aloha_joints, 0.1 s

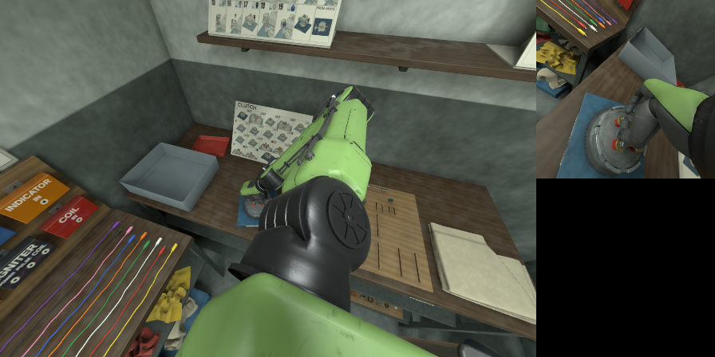R joints -58 86 115 -26 79, 302 -406 95, -8 -8 -99, 99 9 -8, 4, tips 18 33 107, 18 61 108, 6 43 74, -10 40 66. Torso joints 869. Base. Head -66 52. Camera 81 -69 767, 25 -56 -79, -91 -41 0
[-1.005, 1.495, 2.010, -0.447, 1.375, 0.05, 0.018, 0.033, 0.107, 0.018, 0.061, 0.108, 0.006, 0.043, 0.074, -0.010, 0.040, 0.066, 0.869, 0.000, 0.000, 0.000, -1.153, 0.909]

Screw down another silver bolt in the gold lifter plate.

[-1.011, 1.507, 2.011, -0.449, 1.378, 0.05, 0.018, 0.033, 0.107, 0.018, 0.061, 0.108, 0.006, 0.044, 0.073, -0.010, 0.040, 0.066, 0.868, 0.000, 0.000, 0.000, -1.152, 0.909]
